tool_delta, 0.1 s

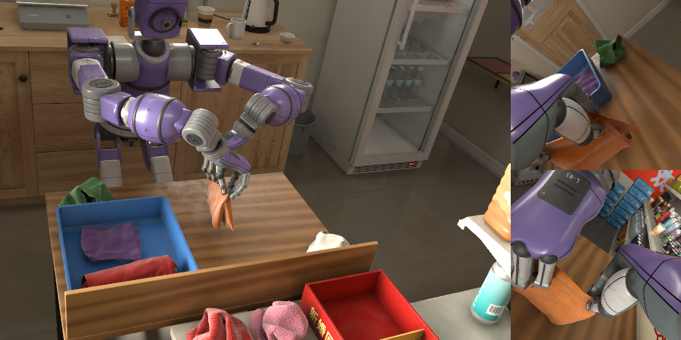R 52 766 1144, 0 100 0, 92 0 38, 0, tips 14 35 125, 19 50 125, 5 49 125, -13 47 121. L 15 787 1238, 4 99 -10, 92 0 38, 0, tips 16 -41 123, 21 -57 125, 4 -56 125, -13 -51 122. Base. Camera 927, 8 52 85, 99 -16 0

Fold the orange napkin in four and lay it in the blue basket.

R500500500t503520493i501488496m500496498r500500500 L500500500t501487495i499510496m500504498r500500500 B500500500
